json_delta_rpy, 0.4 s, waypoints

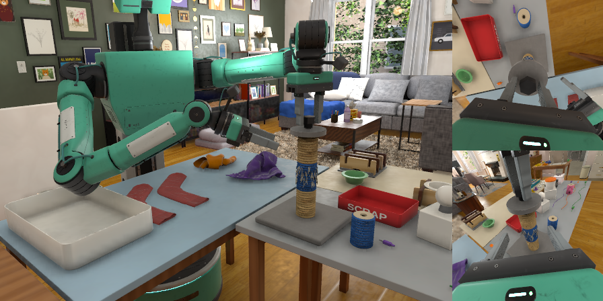R 666 139 878, 49 79 -38, 85 -53 0, 84. L 716 220 934, 0 1 -100, -9 -100 -1, 45. Base. Camera 1381 -404 1098, -84 47 -26, 50 87 -3

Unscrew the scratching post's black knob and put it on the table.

{"right": {"position": {"x": 0.0, "y": -0.2, "z": -0.2}}, "left": {"position": {"x": -0.5, "y": 0.1, "z": -1.3}, "rotation": {"roll": -0.5, "pitch": 0.4, "yaw": -49.9}}}
